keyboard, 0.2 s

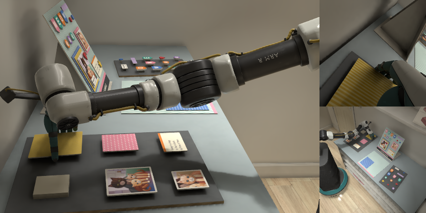R -238 482 872, 0 100 0, -17 0 99, 96, tips 16 -18 120, 21 113 121, 4 111 123, -13 111 120, -28 101 104. Base. Camera 506, 1 39 92, 100 -4 0

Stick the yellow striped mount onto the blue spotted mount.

> r15
